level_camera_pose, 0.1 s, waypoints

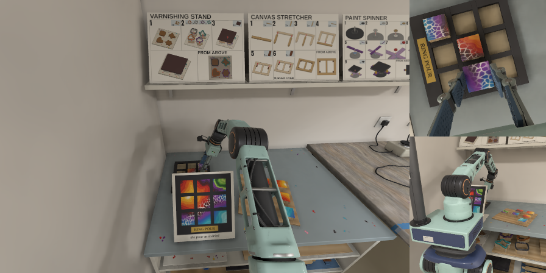R -12 633 706, -35 93 4, -7 -7 100, 51. Base. Camera 1585, 0 52 85, 100 0 0
R497658426465593504493493600051 B500500500

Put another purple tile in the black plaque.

R497662426465593504493493600041 B501501500
